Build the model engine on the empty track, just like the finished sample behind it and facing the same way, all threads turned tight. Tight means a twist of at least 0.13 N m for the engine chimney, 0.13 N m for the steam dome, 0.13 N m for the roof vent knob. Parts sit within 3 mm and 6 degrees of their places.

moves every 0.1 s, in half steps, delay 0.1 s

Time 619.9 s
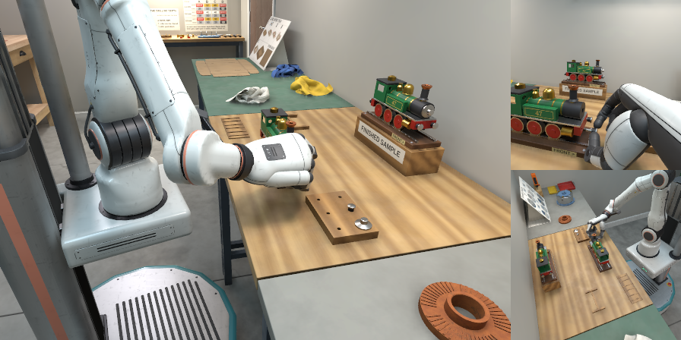C529 R523590410523575562592463510001t525549654i526581657m509562596r486559585l470557577e429488420

hold
hold
hold
R501500498
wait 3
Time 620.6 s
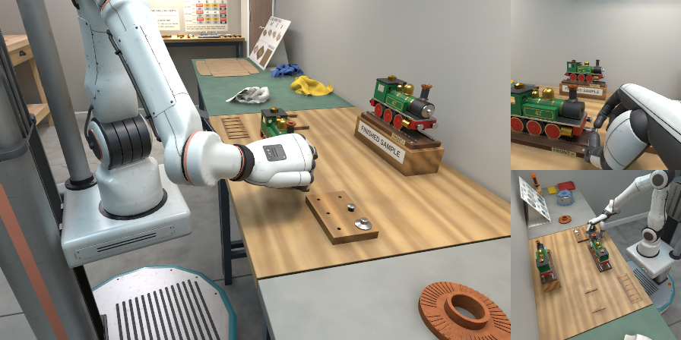C529 R524590410523575562592463510001t525549654i526581657m509562596r486559585l470557577e430488419

R500500503497498500500
R499500504497496500500
R498498506
R498498506498498499500
R496500507
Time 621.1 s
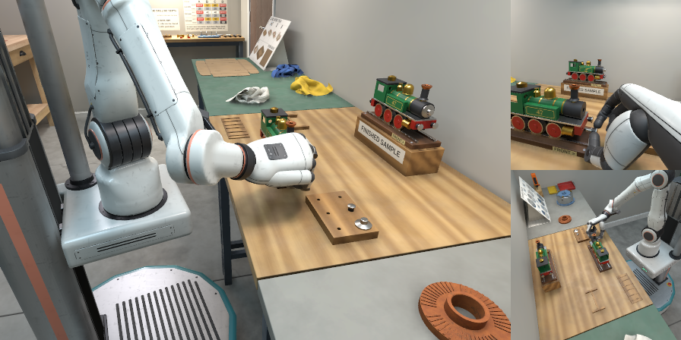C529 R523590411522576562592463512001t525549654i526581657m509562596r486559585l470557577e430488420

R498500509500498500500
hold
hold
hold
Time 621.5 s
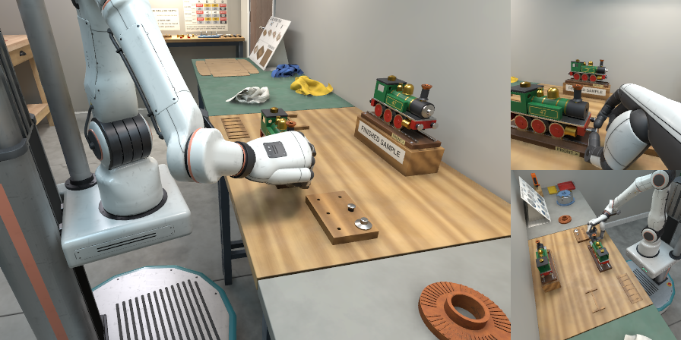C529 R523590412521576562592463513001t525549654i526581657m509562596r486559585l470557577e429488420

hold
R497498500
hold
R499500502
R499500504
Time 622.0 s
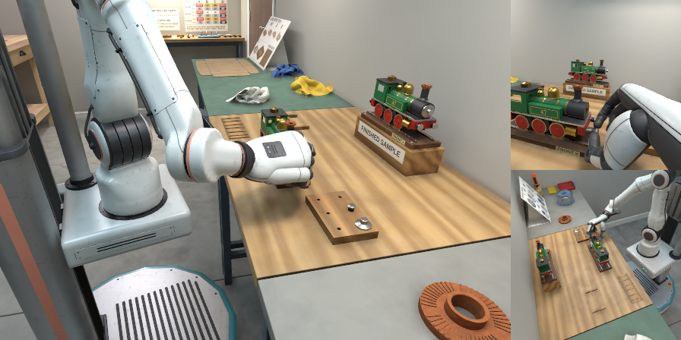C529 R523590412521576562592463513001t525549654i526581657m509562596r486559585l470557577e429488420

hold
R499500504
R499500504
hold
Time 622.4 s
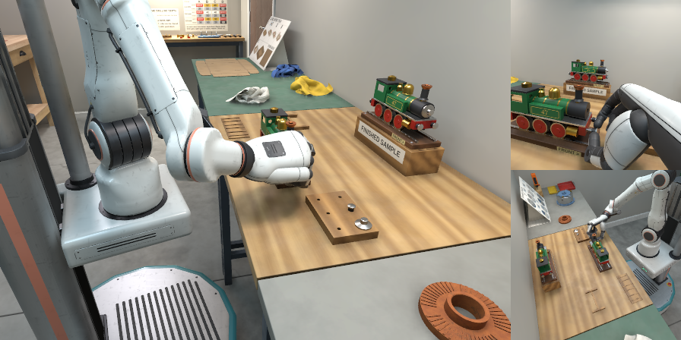C529 R523590413521576562592463513001t525549654i526581657m509562596r486559585l470557577e429488421

hold
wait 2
R499500504
R499500507
R498498509
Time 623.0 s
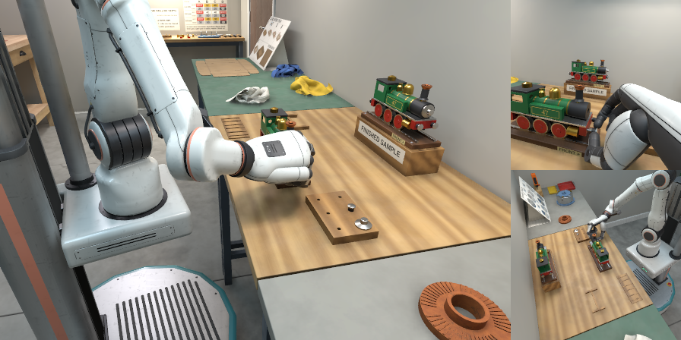C529 R523590413521576562592463513001t525549654i526581657m509562596r486559585l470557577e428488421

R499498507
R499500507
R498500506
R498498506
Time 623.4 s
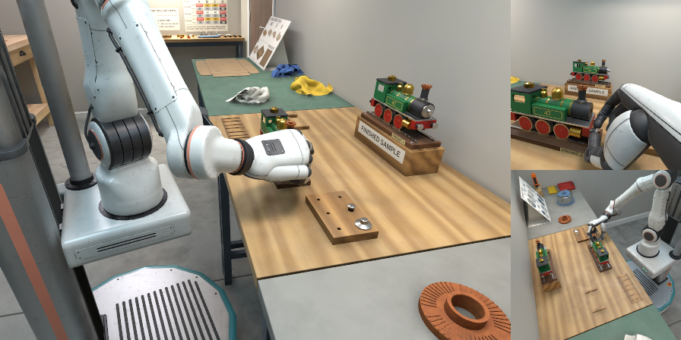C529 R522590415521576562592463513001t525549654i526581657m509562596r486559585l470557577e428488422

hold
R499500504
hold
hold
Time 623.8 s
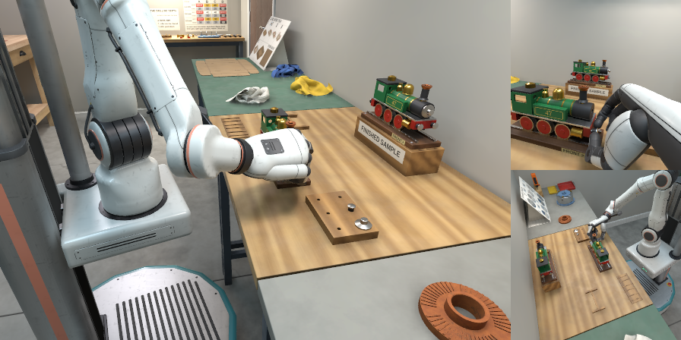C529 R522590415521576562592463513001t524549654i526581657m509562596r486559585l470557577e427487423

hold
hold
hold
hold
hold
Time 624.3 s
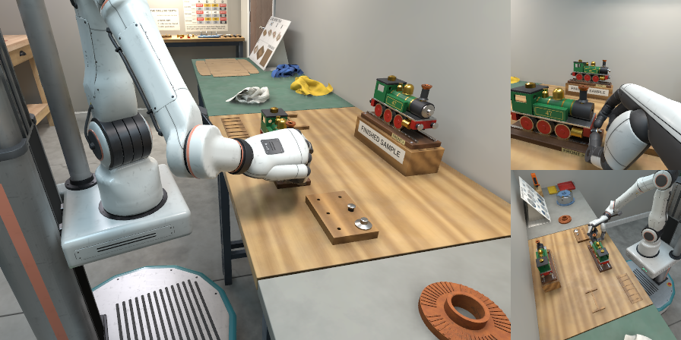C529 R522590415521576562592463513001t524549654i526581657m509562596r486559585l470557577e427487423

hold
hold
hold
hold
hold
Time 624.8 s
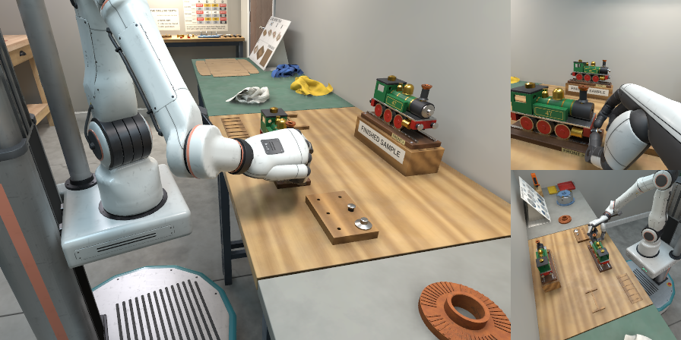C529 R522590415521576562592463513001t524549654i526581657m509562596r486559585l470557577e427487423

hold
hold
hold
hold
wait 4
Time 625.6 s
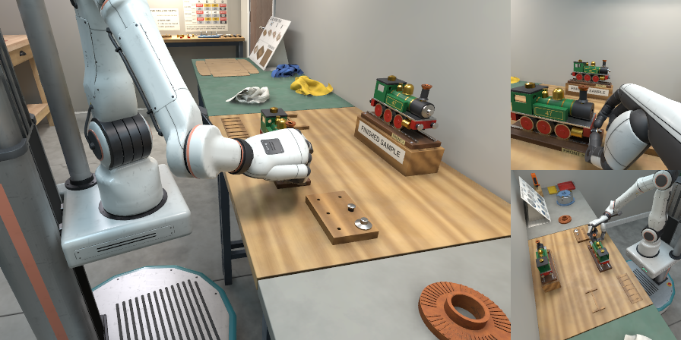C529 R522590415521576562592463513001t524549654i526581657m509562596r486559585l470557577e427487423

hold
hold
hold
hold
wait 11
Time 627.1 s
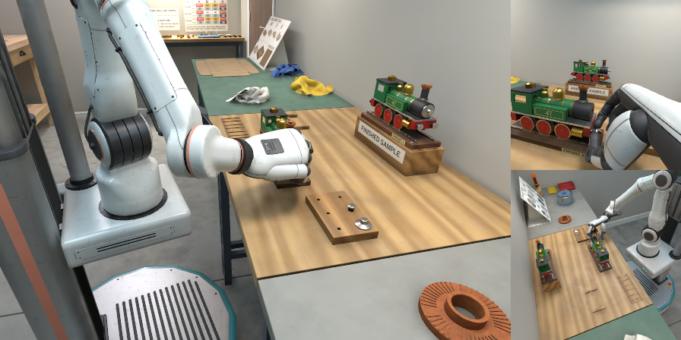C529 R522590416521576562592463513001t524550654i526581657m509562596r486559585l470557577e427487423

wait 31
Rt501502500
Rt500501500i500499500
Rt500499500i500501500
Rt500498500
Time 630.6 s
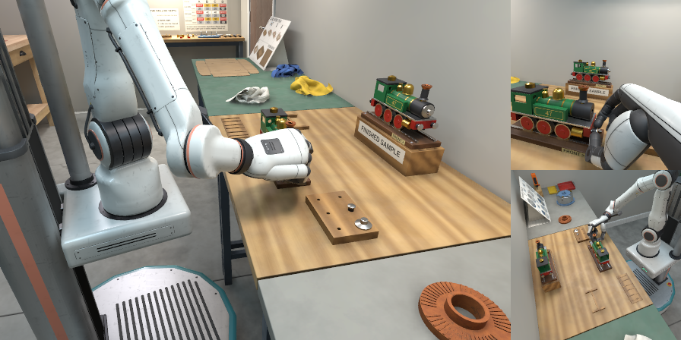C529 R522590416521576562592463513001t524550654i526581657m509562596r486559585l470557577e427487423

Rt501497500i500502500
Rt501497500i500503500
Rt500496500i499505500
Rt500498500
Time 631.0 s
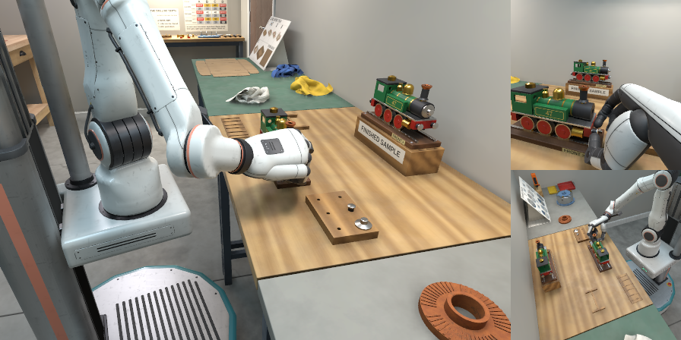C529 R522590416521576562592463513004t524547654i526584657m509562596r486559585l470557577e427487423

Ri499504499m500500502r500500502l500499502
Ri500502500m500500506r500500503l500498503
Rm500500507l500499505
R501498493m500500503r499500503l500499505
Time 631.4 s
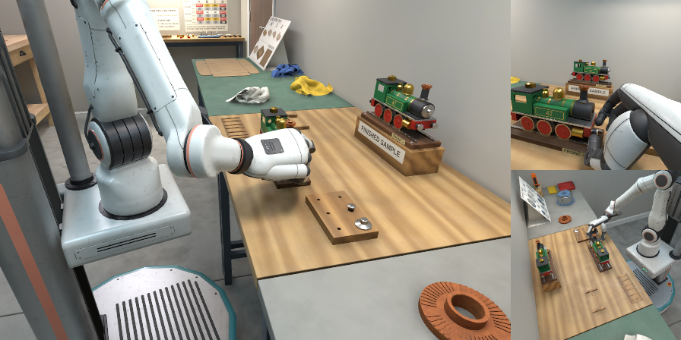C529 R522590416521576562592463513009t524545654i525589656m509562598r486558587l470556579e427487423

R503498487t500500501i500499500m499500503r499500503l500500503
R503500484m499500503r500500503l501500502
R504500485r500500503
Rr500499502
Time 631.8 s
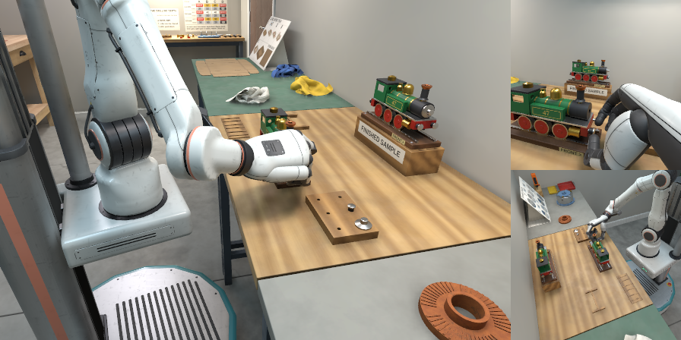C529 R522590413521576562592463513009t524545655i525589657m509562604r486558591l469556584e428488421

Rm500500501r500499502
hold
hold
R499502494t500505500i500495500
R502506488
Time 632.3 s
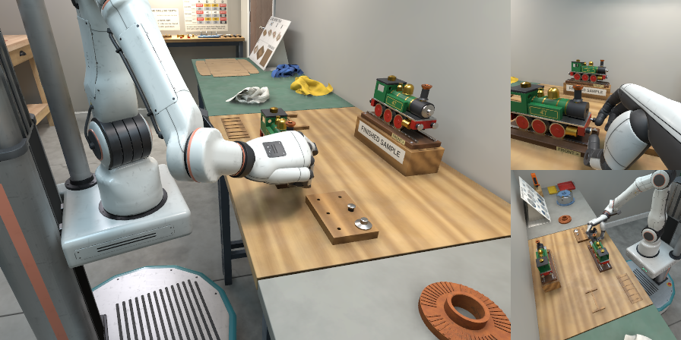C529 R523590412521576562592463513009t524545655i525589657m509561605r486557593l470556584e429488421

R502504491i500494500
Rt500503500i501494500
Ri501494500
Rt500503500i501494500
